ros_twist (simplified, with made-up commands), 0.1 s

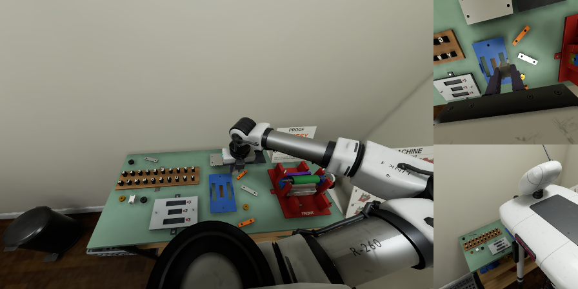R 575 -107 153, 9 1 -100, 2 -100 0, 20. Base. Camera 249 -6 656, 68 -5 -73, -8 -100 0

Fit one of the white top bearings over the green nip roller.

twist: {linear: {x: -0.053, y: -0.265, z: 0.042}, angular: {x: 0.00, y: 0.00, z: 0.00}}
gripper: {position: 0.011}
cmd_vel: {linear: {x: 0.000, y: 0.000}, angular: {z: 0.00}}
